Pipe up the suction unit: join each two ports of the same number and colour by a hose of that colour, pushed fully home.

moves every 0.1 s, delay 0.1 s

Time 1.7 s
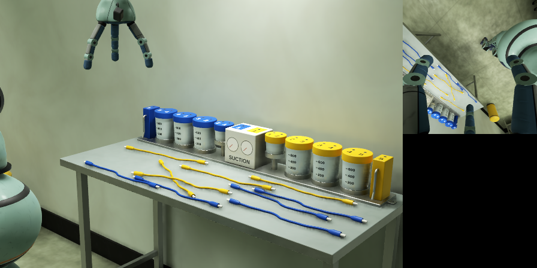C515 R449549592500600500405500531141t500421647i568539647m432539647e363479592

R519527516t500511499i491495499m509495499
R524533520500501499500t500507499i491495499m509495499
R526537524t500506500i490495500m510495500
R526537525t500505500i490494500m510494500
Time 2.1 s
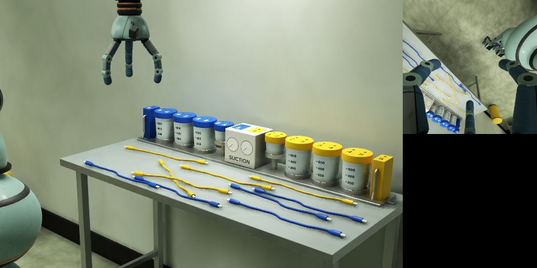C515 R459562600500600500405500532112t500435646i555532646m445532646e374480593

R526537524500501499500t500505500i489494500m511494500
R526538524t500507500i490494500m510494500
R526537524t500508500i490494500m510494500
R526537524501501499500t500509500i490494500m510494500
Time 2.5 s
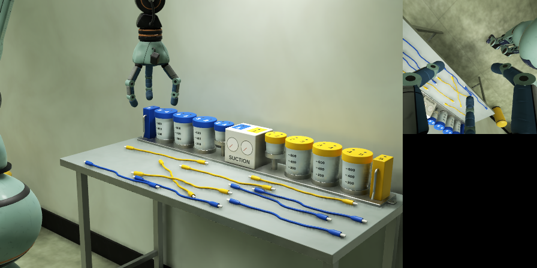C515 R470579611500600499406501533089t500442647i543525647m457525647e391484597

R526537524t500509500i490494500m510494500
R526537524500501498500t500509500i490494500m510494500
R527538524t500510500i496497500m504497500
R526537523t500512500i496497500m504497500
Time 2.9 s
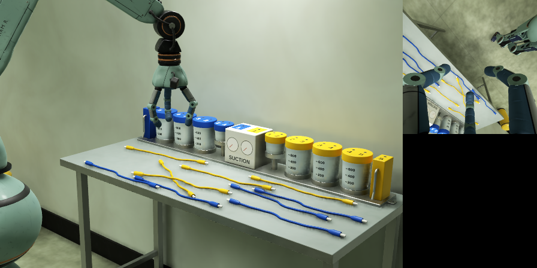C515 R482596621501600499406502534065t500454647i532519647m468519647e407492603

R526537523501501499500t500512500i497498500m503498500
R526537524t500504499i492496498m508496498
R526537524500501499500t500517495i475486490m525486490
R527537524t500508498i491495497m509495497
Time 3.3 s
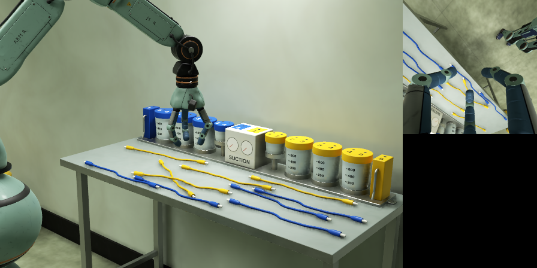C515 R493612631502600499406502535042t500466645i523513644m477513644e421505610

R527537524500501499500t500520494i482489491m518489491
R527538524t500494503i514508505m486508505
R527538524500501498500
R526537524
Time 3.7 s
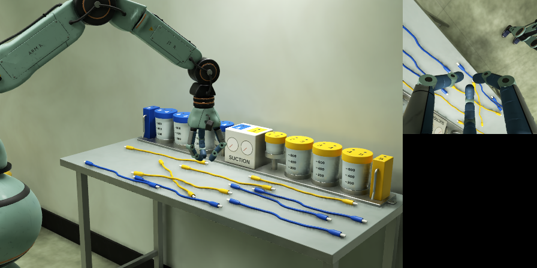C515 R505629642502600498407503537037t500471645i522512644m478512644e433522617

R526537523
R527537523501501499500
R523532521
R518525516
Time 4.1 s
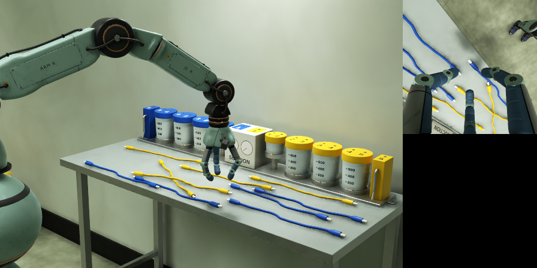C515 R516644651502600498407503537050t500467647i529516646m471516646e442543623

R511514509
R504506503500501499500
hold
hold
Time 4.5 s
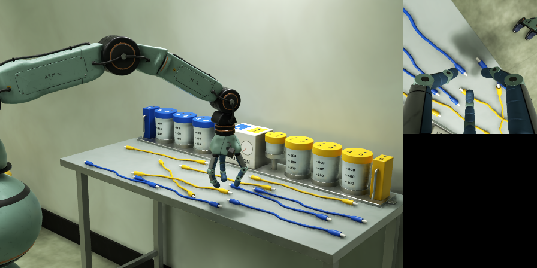C515 R518648654503600498408504538050t500467647i529516646m471516646e444549624

hold
hold
B501500499
B507497494
B517493485
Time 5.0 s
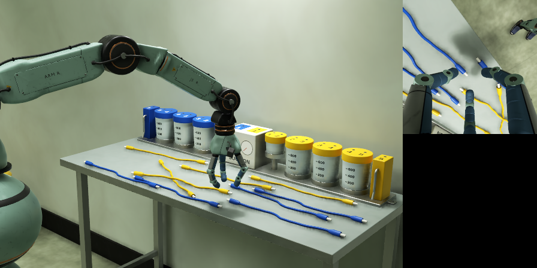C515 R519648653504600498408504539050t500467647i529516646m471516646e445549624

R502501502 B529488474
B539483465
B548479458
B553476453
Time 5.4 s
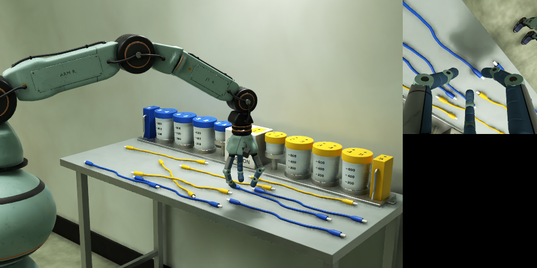C515 R537648651503600498412504548050t500467647i529516646m471516646e459549628

B558474448
B559473446
B556474448
B553476451
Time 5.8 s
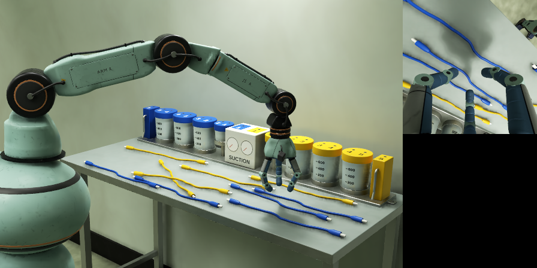C515 R565648642503600497421504561050t500467647i529516646m471516646e485549632

B548479457
B542482462
B533486470
B522490480
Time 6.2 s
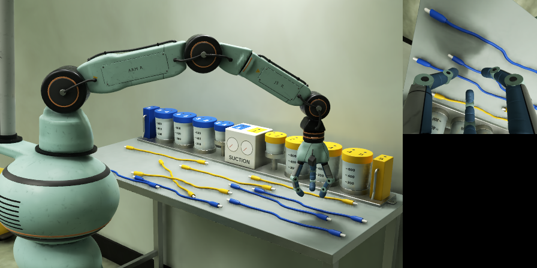C515 R584648633502600497429504570050t500467647i529516646m471516646e503549632

B510495491
hold
hold
hold
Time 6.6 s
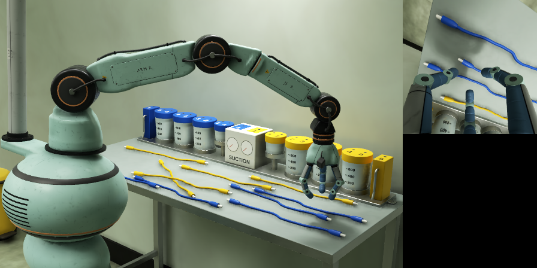C515 R586648631502600497430504571050t500467647i529516646m471516646e505549632

hold
hold
hold
hold
Ri488493500m512493500
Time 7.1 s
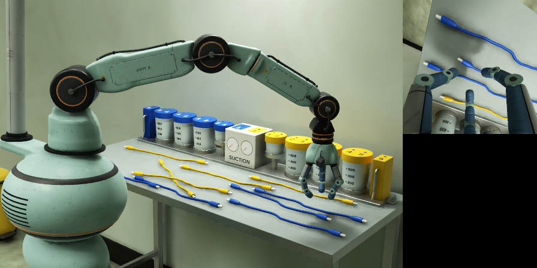C515 R586648631502600497430504571050t500467647i529516646m471516646e505549632

hold
hold
hold
Ri498499500m502499500
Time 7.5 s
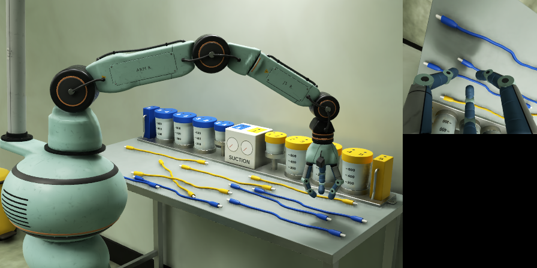C515 R586648631502600497430504571033t500467647i517510646m483510646e505549632

hold
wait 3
R500505499500499500500
R501511498500498500500
R501516496500497500500
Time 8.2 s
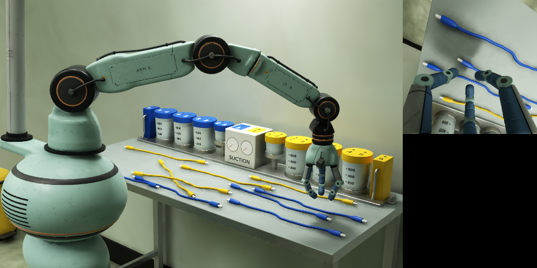C515 R586650631503600497429504570032t500467647i517509646m483509646e506551632

R501519496500496500500
R501515497
R501511498500498499500
R501506498
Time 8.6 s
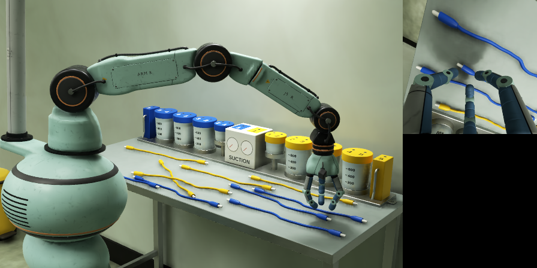C515 R587657629503600497426504567032t500467647i517509646m483509646e507555631

hold
hold
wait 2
R500501500
R500504500
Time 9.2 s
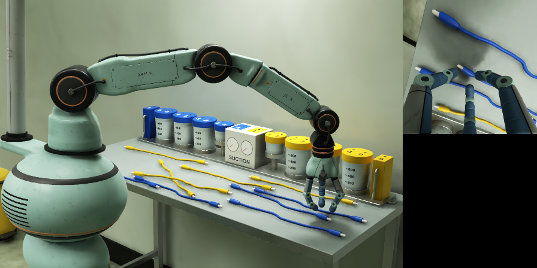C515 R587657629503600497426505567032t500467647i517509646m483509646e507556631

R500505500
R500506500
R499506500
R499506500501500501500
